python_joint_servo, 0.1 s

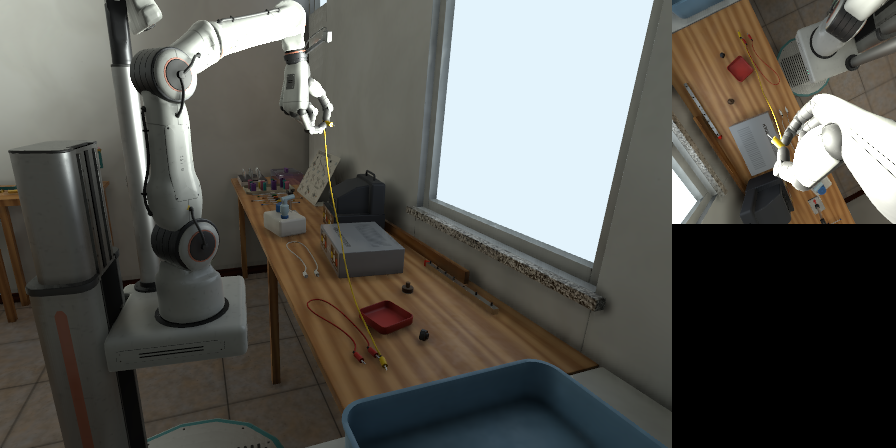R joints -42 -8 81 -44 117 149, 448 275 1293, 66 38 -65, -53 -39 -76, 0, tips 24 53 154, 26 78 157, 9 64 89, -14 61 79, -31 60 72. Torso joints 462. Base. Camera 191 -909 1358, 23 93 -30, 97 -24 2
arm.servo_j([-0.725, -0.143, 1.420, -0.767, 2.036, 2.593])
arm.gripper.move(0.000)
arm.move_thumb(0.024, 0.053, 0.154)
arm.move_index(0.026, 0.078, 0.157)
arm.move_middle(0.009, 0.064, 0.089)
arm.move_ring(-0.014, 0.061, 0.079)
arm.move_little(-0.031, 0.060, 0.072)
torso.move(0.462)
base.move(0.000, 0.000, 0.000)

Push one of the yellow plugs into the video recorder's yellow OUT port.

arm.servo_j([-0.804, -0.084, 1.448, -0.761, 1.989, 2.590])
arm.gripper.move(0.001)
arm.move_thumb(0.027, 0.070, 0.146)
arm.move_index(0.029, 0.062, 0.148)
arm.move_ring(-0.015, 0.061, 0.079)
arm.move_little(-0.030, 0.059, 0.072)
